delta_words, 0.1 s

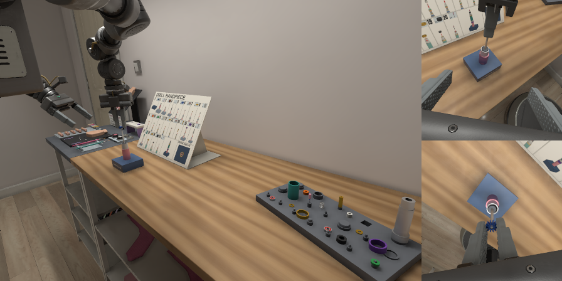R -364 210 902, 0 100 0, 99 0 10, 15. L -507 179 882, 74 68 -1, -2 0 -100, 110. Camera 390, -2 31 95, 100 5 0

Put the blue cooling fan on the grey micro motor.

R right 1 down 32 tipaway 0 close 15 L down 1 away 1
